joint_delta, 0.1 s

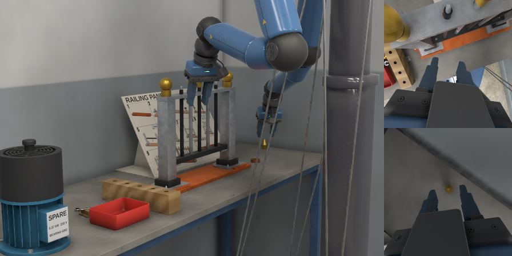R joints 41 7 62 -3 -39 6, 433 -535 70, 35 -35 -87, -71 -70 0, 44. L joints -21 -31 137 3 -84 -8, 305 118 279, 33 -18 -93, -48 -88 0, 38. Torso joints 822. Base. Camera -681 1491 483, 58 -79 -17, -81 -59 -1

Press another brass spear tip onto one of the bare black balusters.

R500549378494573508500 B500500500
